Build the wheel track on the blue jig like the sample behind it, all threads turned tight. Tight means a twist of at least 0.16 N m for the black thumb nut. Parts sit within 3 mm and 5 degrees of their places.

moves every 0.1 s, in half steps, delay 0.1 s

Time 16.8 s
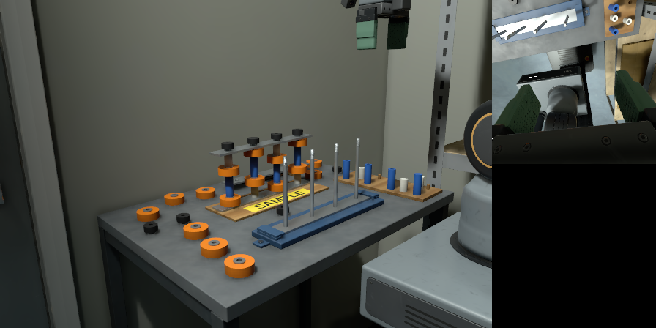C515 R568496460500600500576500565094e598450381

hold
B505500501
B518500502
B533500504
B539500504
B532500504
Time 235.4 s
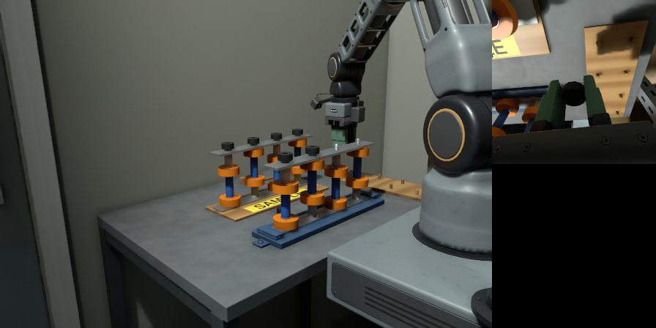C515 R559554500500600500563500578026e578458431

R490452409500408500500
R490452407498412499500
R492456410498420499500
R491464414498432499500
R492474422498448499500
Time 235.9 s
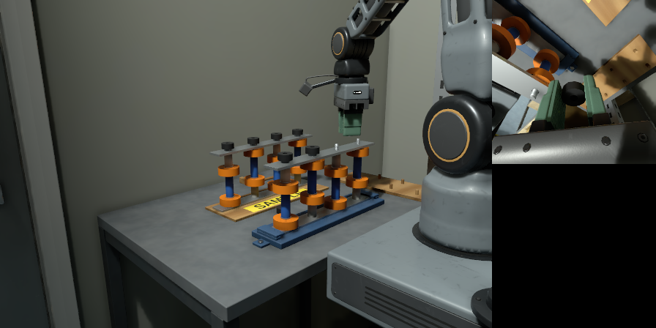C515 R557541477500600500488500599026e583451406

R495492448498468499500
R497504470500482500500
R498506487500492500500
R499502496
hold
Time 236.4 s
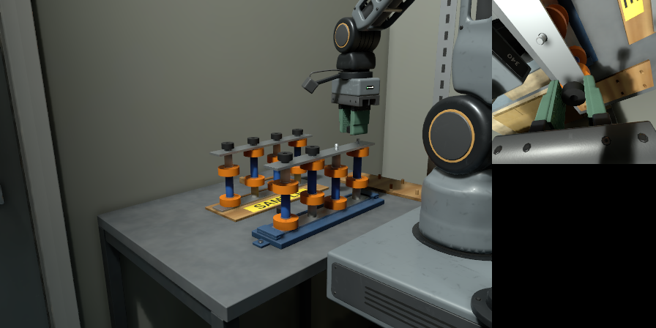C515 R556539464500600500461500592026e587450395

hold
hold
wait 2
R507502504
R515502507
R517504507
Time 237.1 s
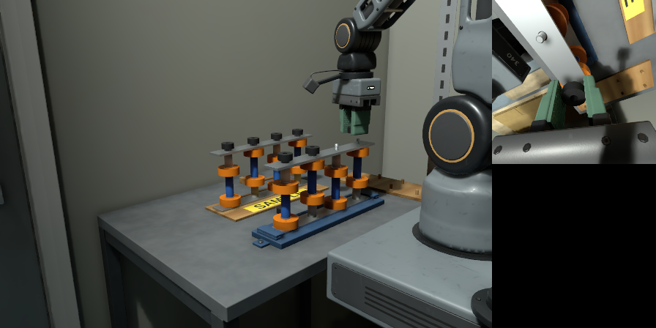C515 R557539464500600500461500592026e587450395

R513506506
R508508502
R504508501
R500510500
R500512500
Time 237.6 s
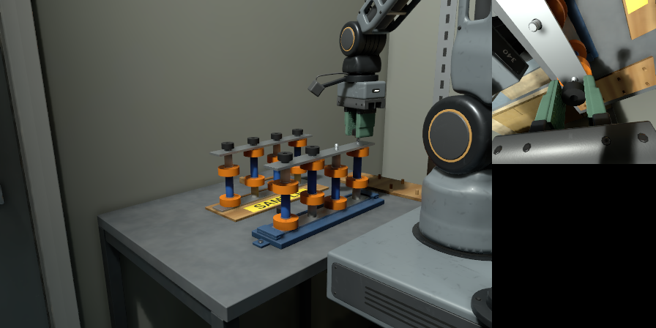C515 R560541465500600500461500592026e586450396

R500512500
R500508500
R500504500
hold
hold
R500502500500542500500
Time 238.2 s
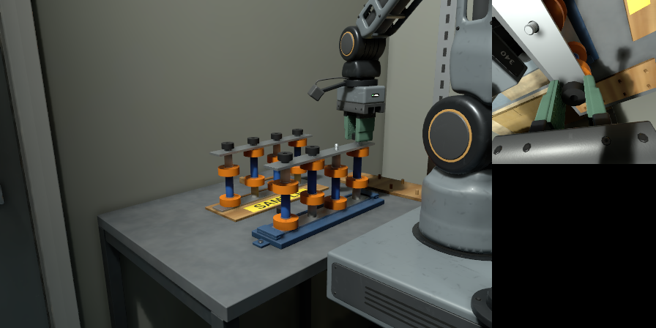C515 R559543466500600500461500592026e586450398

R500502500500586500500
R500502500500608500500
R500502500500608500500
R500500500500610500500
R500500500500610500500
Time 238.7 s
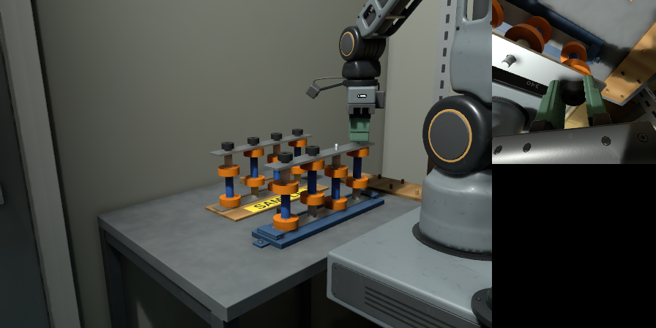C515 R559543465500600500527500596026e586450398

R500500500500610500500
R501500502500608500500
R501500502500608500500
R501500502500608500500
R501500502500610500500
